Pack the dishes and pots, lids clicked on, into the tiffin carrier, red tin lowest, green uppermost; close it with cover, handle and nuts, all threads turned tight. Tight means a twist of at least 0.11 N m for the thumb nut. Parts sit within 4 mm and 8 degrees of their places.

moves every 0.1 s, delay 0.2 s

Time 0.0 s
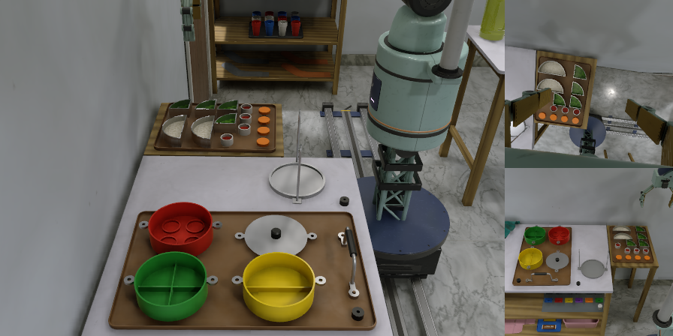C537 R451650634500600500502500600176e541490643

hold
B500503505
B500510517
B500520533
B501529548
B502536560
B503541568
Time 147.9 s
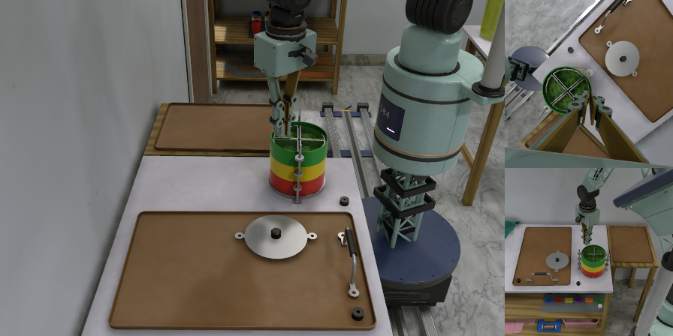C537 R513665514500600500419500442005e566486559

R482527454500515500500
R492533454499515501500
R499535454498514502500
R506534454498514502500
R511535456498513501500
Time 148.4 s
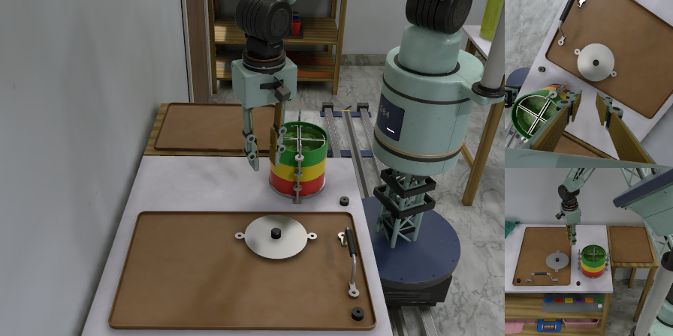C537 R505678490501600502406502467039e556501540

R514535462498512501500
R514534469498510501500
R511529479498507501500
R507521488
R503512495498501500500
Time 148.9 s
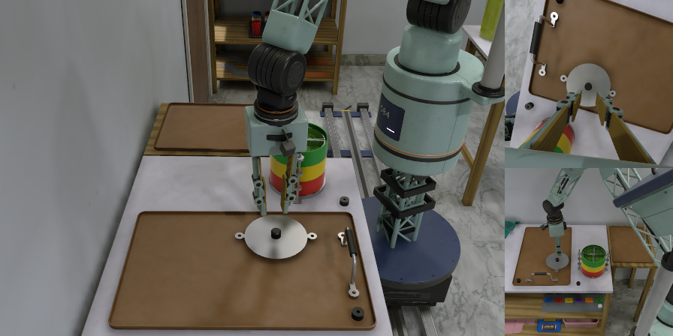C537 R511695472500600502401501486039e555514523

R501507499
hold
hold
hold
hold
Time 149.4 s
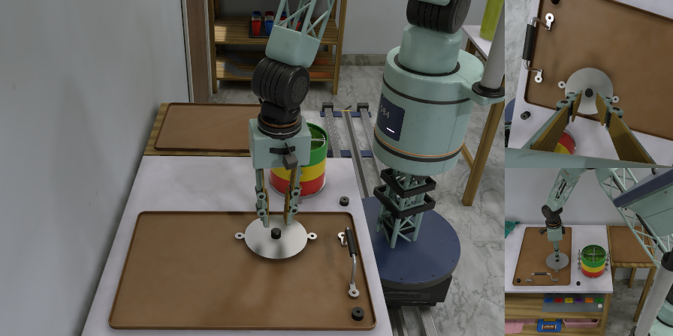C537 R511698471500600500401500487038e554516521

hold
R500512500
R500523499
R500526499
R500518500
R500510500
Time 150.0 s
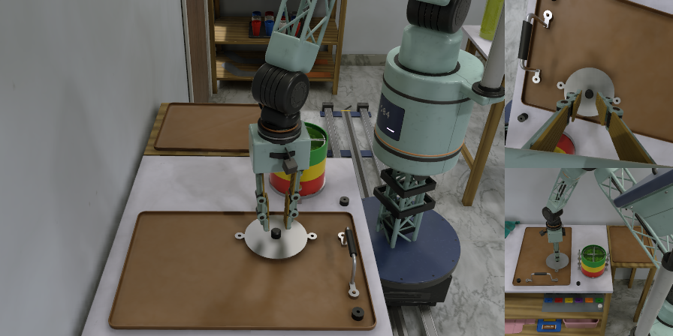C537 R511703471501600500401501487039e552519519

hold
hold
R500500500500500500473
hold
hold
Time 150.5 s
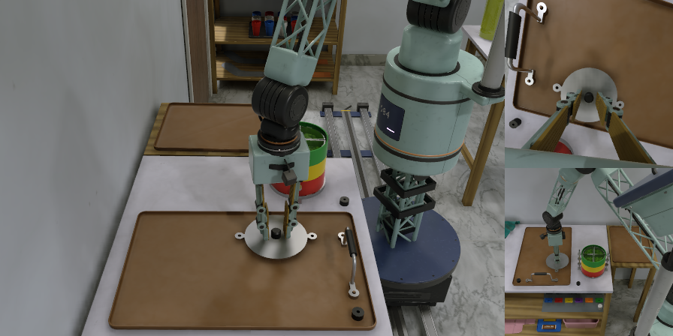C537 R511708471500600500401500487038e550522517

hold
hold
hold
hold
hold
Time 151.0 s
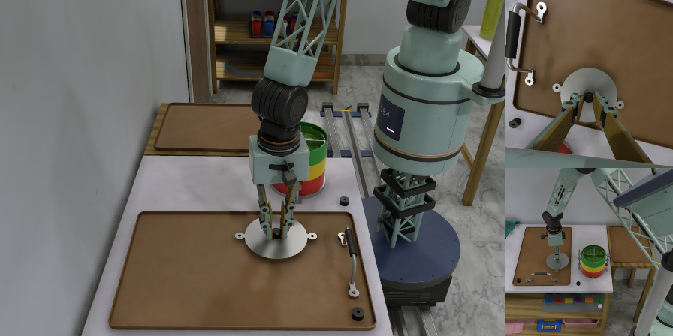C537 R511709471501600500401501487022e550523517

R500486501500501501500
R500472502500502501500
R502456507500506500500
R503451512500509499500
R505446515500511499500
R505446515501512499500
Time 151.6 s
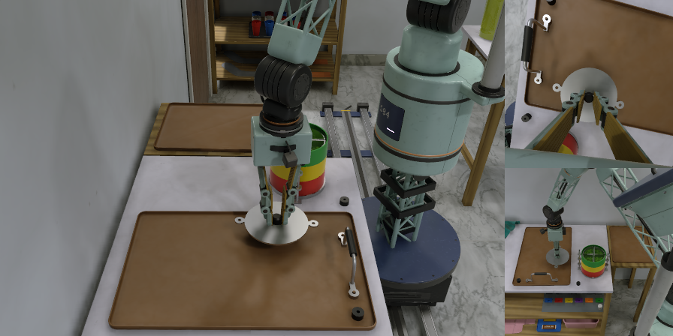C537 R512695472499600500400499494022e554515522

R505447516502513499500
R505448517502514499500
R506451520501516499500
R507458524501519499500
R509475530501524499500
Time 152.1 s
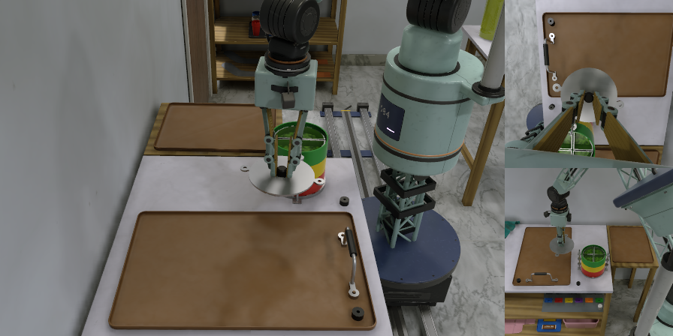C537 R515664482499600499402499521022e568493542

R510491535501529499500
R511500538501531499500
R511500540501531499500
R511500539501531499500
R512500539502531499500
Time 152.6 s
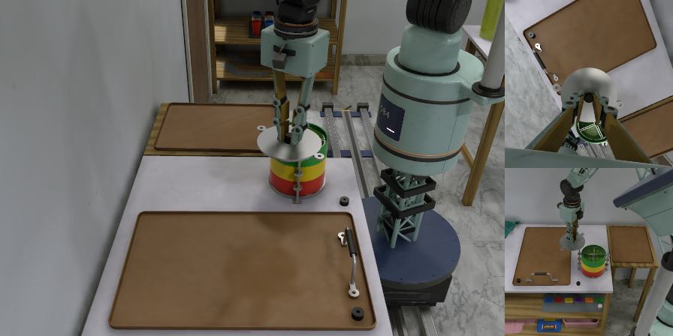C537 R520658501499600498426500567022e574483556

R511500539502531499500
R512500539502531499500
R510503536501529499500
R510507531502525499500
R506511523502518499500
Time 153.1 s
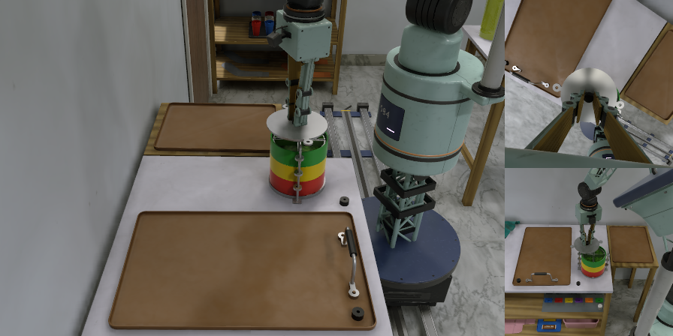C537 R526659521500600498474502597022e578478567

R504512514502511500500
R502509507501505500500
R501505502501502500500
R500502500
hold
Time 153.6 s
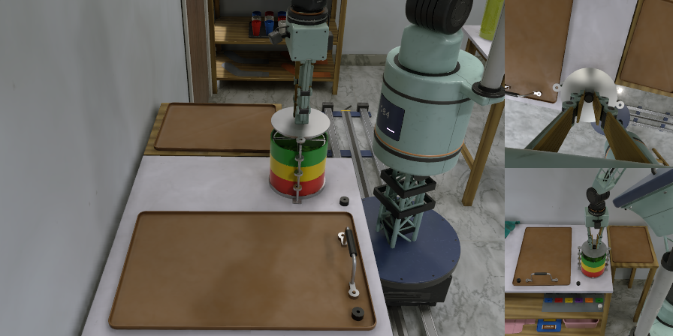C537 R528664529500600500494500600022e576478568

hold
hold
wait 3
R500501500
R500502500
R500504500499499500500
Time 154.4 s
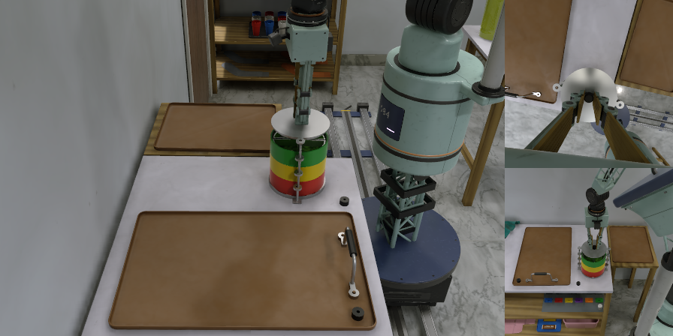C537 R528664528500600500494500600022e576479567

R500504500
R500504500
R500503500
R500504500
R500505501
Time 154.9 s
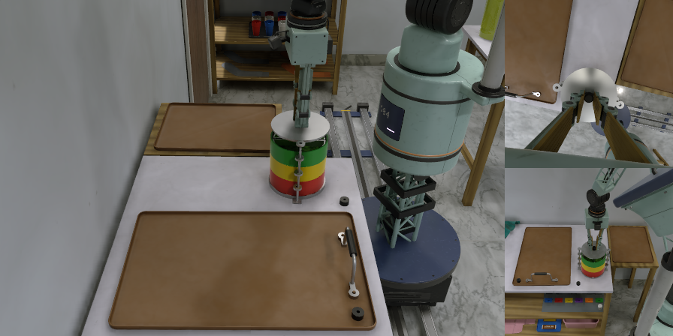C537 R528666528500600499493501600022e574479567

R500505501
R499505500
R500505500
R500505500
R500505500
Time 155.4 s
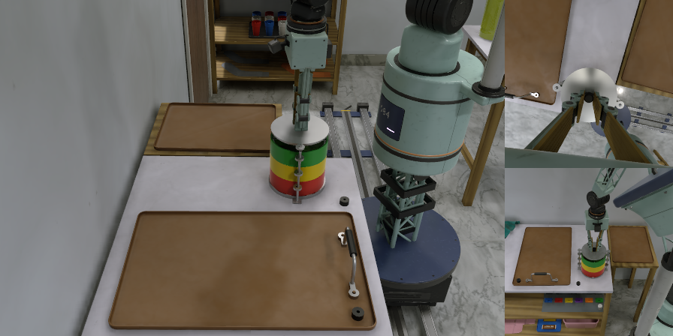C537 R528669528500600499493501600022e572481565

R500505500
R500505500
R500504500
R500505500
R500505500
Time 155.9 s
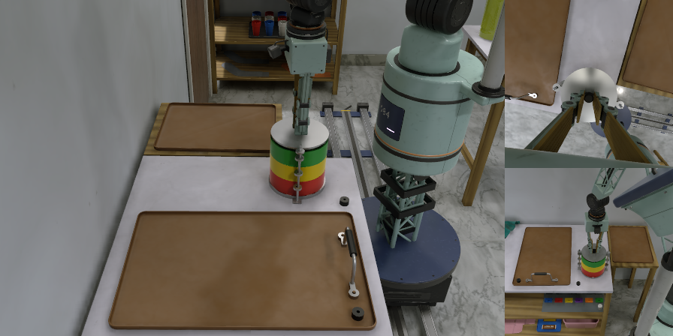C537 R528672528500600499493501600022e570483563

R500504500
hold
hold
hold
R500500500500500500511
hold
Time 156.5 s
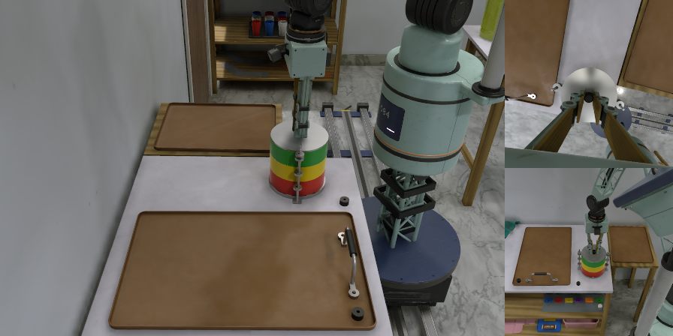C537 R528674528500600499493501600022e569483562

hold
hold
hold
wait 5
R500488500
R502476499500499500500
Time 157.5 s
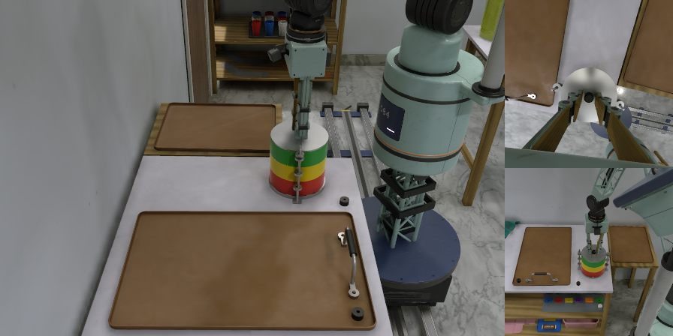C537 R528674528500600499493501600034e569483562

R513470496500494500500
R523474490500488500500
R527484482501484500500
R525494475501482499500
R519503469500481499500
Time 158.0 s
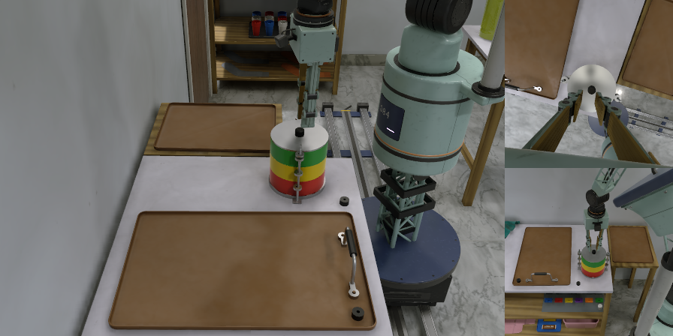C537 R535662526499600499481501598034e582476567

R516506466500481499500
R512508464499482498500
R509510463499482498500
R507510464499482499500
R507511463498481499500
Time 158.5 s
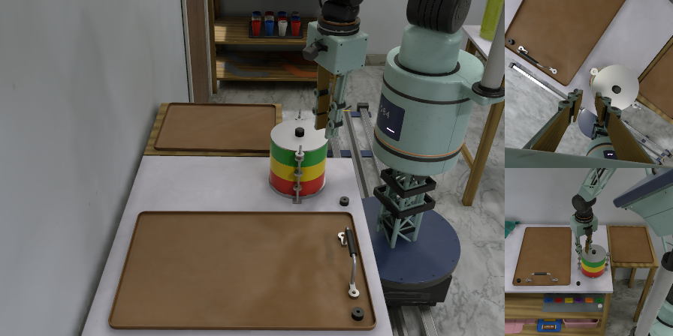C537 R543664508499600501449499586034e584480555

R505512462498481499500
R504512462498482500500
R504512462499482500500
R503512463499482500500
R503512462498482499500
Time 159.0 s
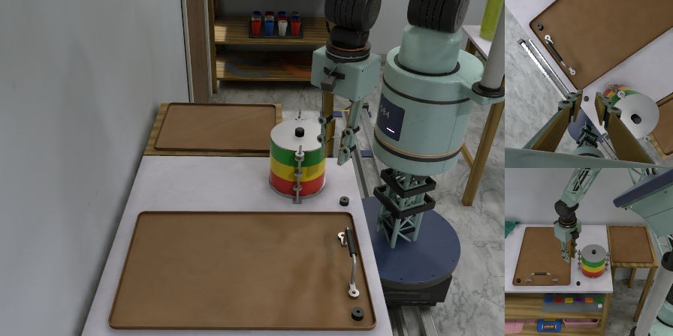C537 R546669491500600501425499566034e583486544

R504512463498482499500
R503511463498481500500
R504512463498482500500
R505512463498482500500
R505513463498482500500
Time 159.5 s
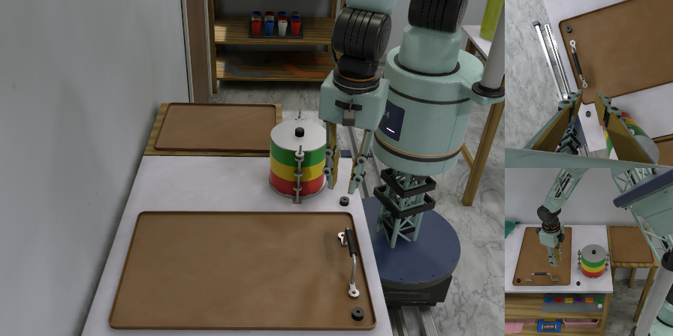C537 R548675469500600501406500534034e582496526

R506516467499483500500
R506518471498486500500
R505518479498490500500
R503515488498494500500
R501510494
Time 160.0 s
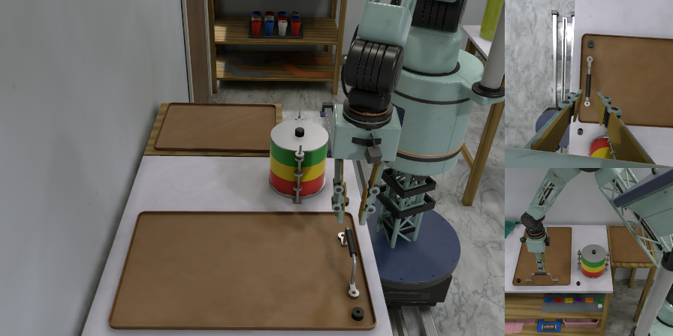C537 R551684451500600501400500505034e583506514

R500505499
R500502501499500500500
hold
hold
hold
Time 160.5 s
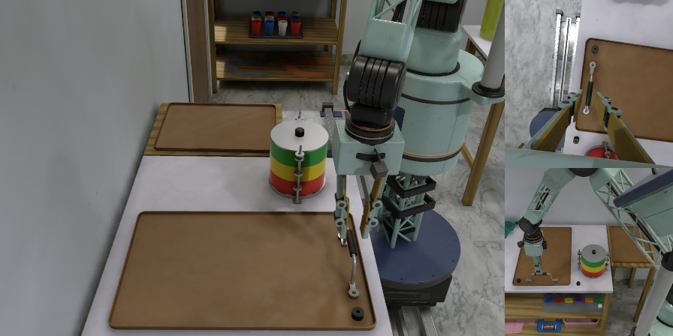C537 R552687449500600500400500501034e582508512

hold
R500511500
R499522500
R499526499
R499519500
R500510500
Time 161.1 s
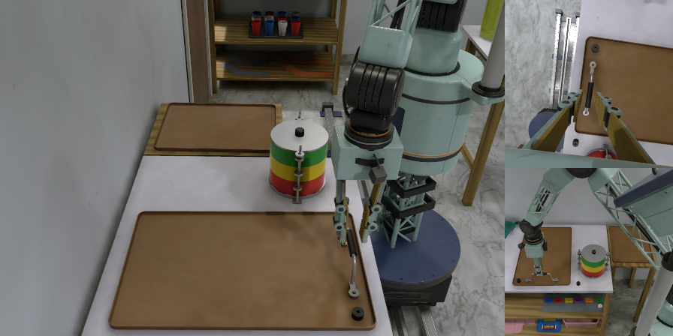C537 R551692449500600500400500501034e581510509

hold
hold
R500499500500500500466
R500500500
hold
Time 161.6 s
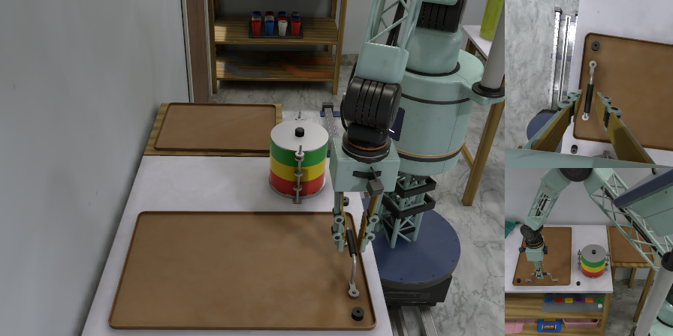C537 R551697449500600500400500501034e579514507

hold
hold
hold
hold
hold
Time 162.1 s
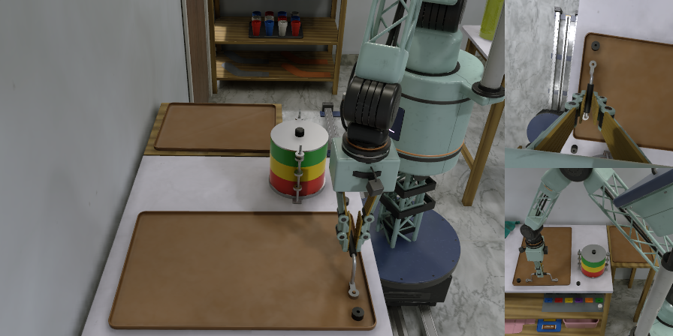C537 R551697449500600500400500501014e579514507

R500495500
R500490500
R500484500
R500480501
R499477507500500500500
R496474514
R493469523500501500500
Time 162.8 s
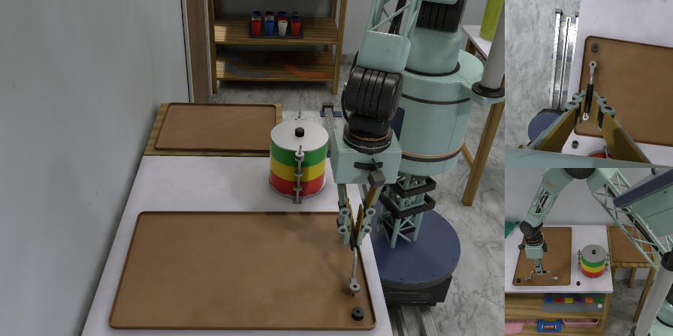C537 R551690449500600500400500501014e581508512

R491464531
R490462536
R489463538
R488463538502501499500
R488463538
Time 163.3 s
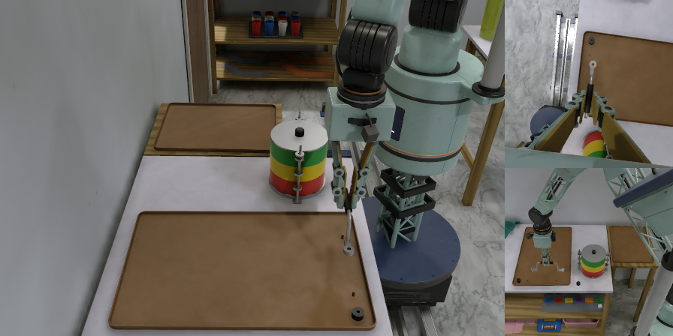C537 R547672464500600498400500502014e583493531

R489465539502501500500
R489467540
R487475544503501500500
R485483548503501500500
R484489550502501500500
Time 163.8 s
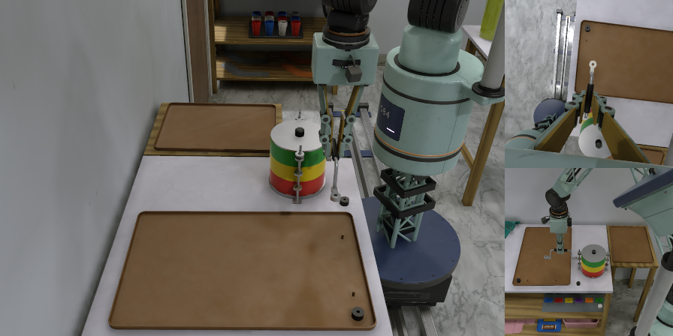C537 R541653485500600498400500503014e587480553

R485489552502501500500
R485491552502502500500
R485493551
R486498547503501501500
R488504541503501501500
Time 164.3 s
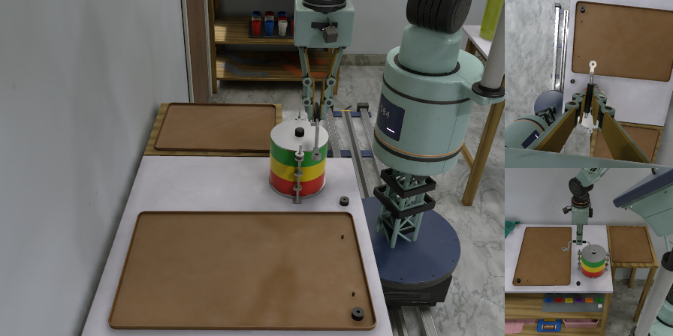C537 R533647512501600498400501506014e587474571

R491510529
R495511517
R497510507
R499505502
R500502500
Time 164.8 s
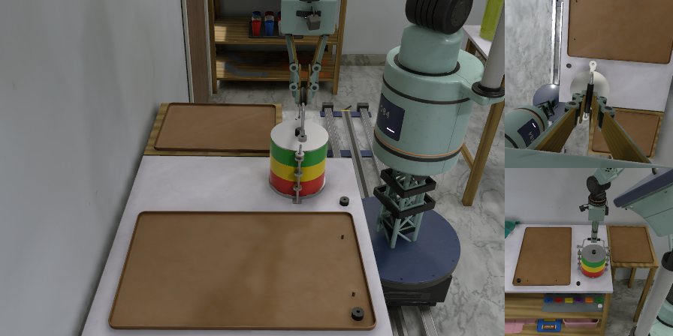C537 R529651528501600499400501507014e584474575

hold
hold
hold
hold
R499500500
R499501500501500499500
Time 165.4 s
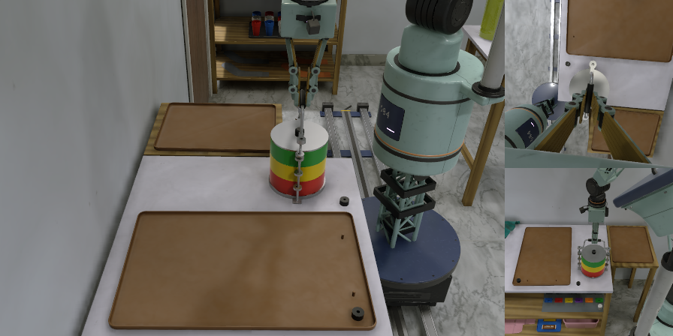C537 R528652528500600500400500507014e584474574

R499502499
R499503499
R500504500
R500504500
R500504500
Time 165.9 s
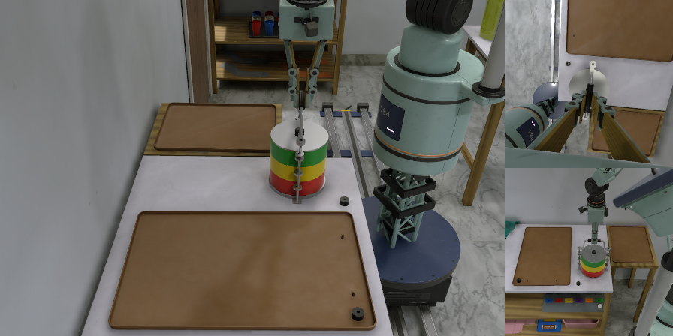C537 R528652528501600501400501507014e583474573

R500503500
R500504500
R501504500
R500505500
R500505500
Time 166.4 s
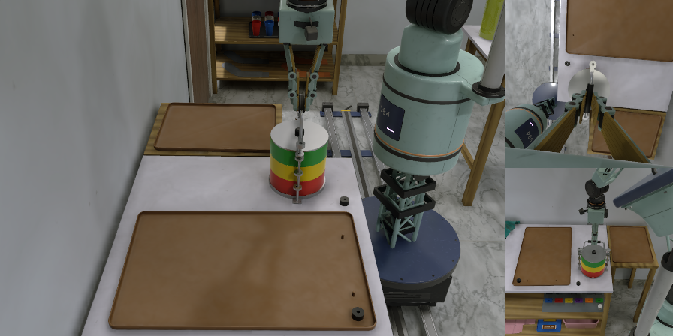C537 R528655528501600501400501507014e581475572

R500505500
R500505500
R500505500
R501505501
R501505501
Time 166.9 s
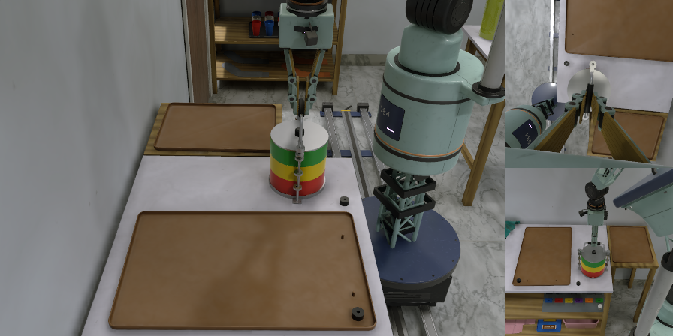C537 R528658528501600501400501507014e579477570

R500505500
R500504500
hold
R500500500
hold
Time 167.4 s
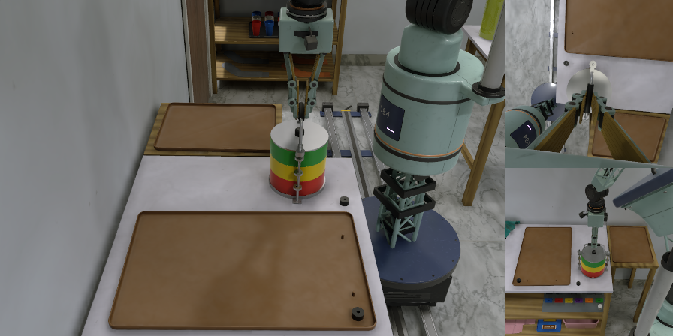C537 R528660528501600501400501507014e578477569

hold
R500500500500500500516
hold
hold
hold
